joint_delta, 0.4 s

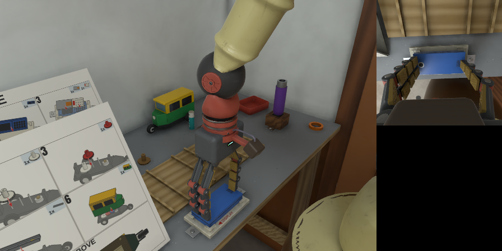R joints -26 -2 16 139 0 27 16, 314 138 43, 1 0 -100, 18 -98 0, 96. Torso joints 105. Camera -45 452 492, 72 -49 -49, -58 -82 -3

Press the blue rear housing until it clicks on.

R500491496503500510500526
